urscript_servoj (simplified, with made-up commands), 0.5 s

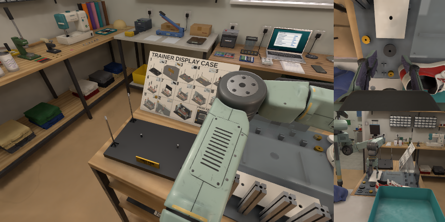R joints 26 108 88 98 71 90 -8, 344 -495 95, 0 1 -100, 90 -44 -1, 62. Torso joints 619. Base. Head -4 40. Camera 241 -5 538, 76 -5 -64, -6 -100 0
servoj([0.4511, 1.8930, 1.5339, 1.7063, 1.2369, 1.5691, -0.1393])
rq_move(122)
set_torso([0.619])
set_base([0.000, 0.000, 0.0000])
set_head([-0.0616, 0.6997])

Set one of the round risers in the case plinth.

servoj([0.4447, 1.8708, 1.5567, 1.7299, 1.2685, 1.5326, -0.1470])
set_base([0.000, 0.000, -0.0001])
